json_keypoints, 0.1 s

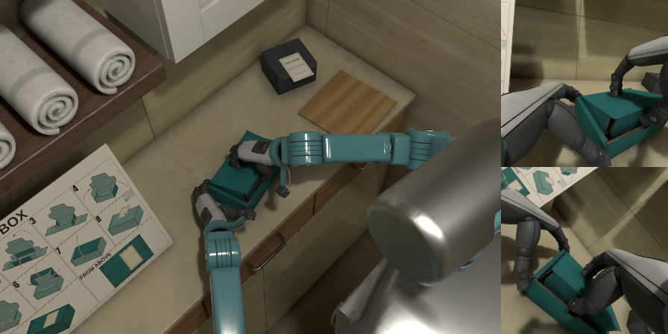R 530 -76 943, 16 -1 -99, 96 25 15, 51, tips 16 15 124, 21 81 126, 4 82 125. L 534 1 904, 17 -73 -67, -98 -17 -7, 96, tips 15 15 121, 22 -111 121, 5 -109 125. Base. Camera 30 366 2010, 40 -35 -84, -71 -71 -4
{"right": {"points": [510.9, -74.0, 1062.0, 495.4, -84.4, 938.2, 563.8, -66.7, 948.8], "thumb": [15.6, 14.9, 124.4], "index": [20.8, 80.7, 125.6], "middle": [4.2, 82.0, 125.3]}, "left": {"points": [513.2, 88.0, 984.1, 476.5, -9.0, 900.3, 590.6, 10.5, 908.2], "thumb": [15.3, 15.5, 120.9], "index": [22.1, -111.2, 120.9], "middle": [4.7, -108.7, 124.8]}, "base": [0.0, 0.0, 0.000]}

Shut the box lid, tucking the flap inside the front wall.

{"right": {"points": [511.2, -74.4, 1058.3, 502.0, -83.3, 935.8, 555.0, -69.7, 943.3], "thumb": [15.6, 23.9, 123.4], "index": [20.8, 72.8, 124.6], "middle": [4.2, 76.3, 124.2]}, "left": {"points": [513.0, 86.8, 983.4, 475.8, -9.7, 899.5, 589.4, 8.7, 907.2], "thumb": [12.1, 2.5, 123.6], "index": [21.2, -97.5, 125.1], "middle": [5.7, -93.7, 126.5]}, "base": [0.0, -0.1, 0.000]}
